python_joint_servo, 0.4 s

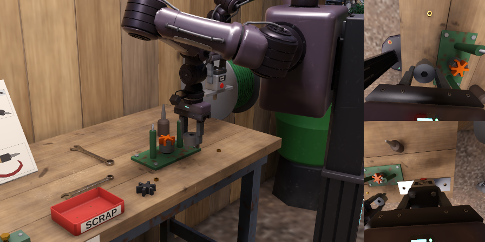R joints 138 48 -123 130 -74 26 2, 374 -193 228, 0 0 -100, -27 -96 0, 56. L joints 107 24 -114 124 -68 3 81, 345 64 95, 0 0 -100, 96 -27 0, 51. Torso joints 753. Base. Camera -168 1164 578, 42 -84 -33, -89 -45 1
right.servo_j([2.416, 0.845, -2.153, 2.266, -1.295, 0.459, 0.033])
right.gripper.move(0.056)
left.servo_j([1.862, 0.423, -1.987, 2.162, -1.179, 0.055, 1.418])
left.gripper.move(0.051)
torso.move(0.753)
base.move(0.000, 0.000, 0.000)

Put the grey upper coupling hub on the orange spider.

right.servo_j([2.421, 0.844, -2.149, 2.266, -1.300, 0.466, 0.032])
right.gripper.move(0.046)
left.servo_j([1.905, 0.352, -1.975, 1.928, -1.193, 0.190, 1.273])
left.gripper.move(0.041)
